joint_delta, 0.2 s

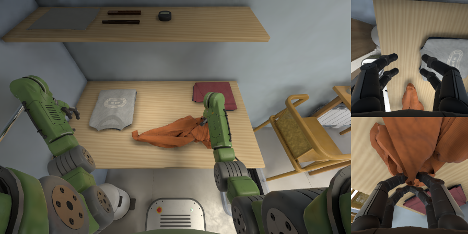R joints -3 5 29 69 132 114 99, 569 -212 97, 18 -17 -97, 70 71 0, 0, tips 19 -5 148, 18 11 148, -18 4 146, -18 -5 146. L joints 38 9 53 53 124 143 -94, 481 508 230, 6 5 -100, 100 0 6, 50, tips 18 33 146, 18 -33 147, -18 -33 147, -18 33 147. Torso joints 790. Base. Head 0 56. Camera 105 2 845, 56 0 -83, 0 -100 0

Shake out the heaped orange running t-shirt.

R515460524534506538467499t500538472i500449457m500455461r500545461 L500500500500500500500501t500500500i500500500m500500500r500500500 B500500500
